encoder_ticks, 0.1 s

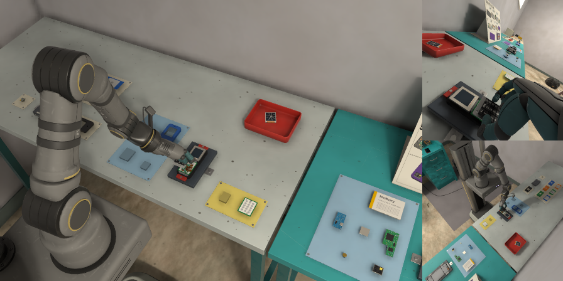R joints -6 28 8 133 101 -46 1, 410 -38 56, 33 -2 -94, -1 -100 1, 17, tips 14 18 91, 14 59 92, 5 37 56. Torso joints 574. Base. Camera -122 -498 962, 53 36 -77, 49 -87 -7
1977,2368,2139,3559,3194,1528,2064,17,14,18,91,14,59,92,5,37,56,574,0,0,2048

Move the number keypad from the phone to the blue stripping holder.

1916,2349,2202,3566,3285,1460,2079,13,14,21,90,15,55,91,5,37,57,574,0,0,2048
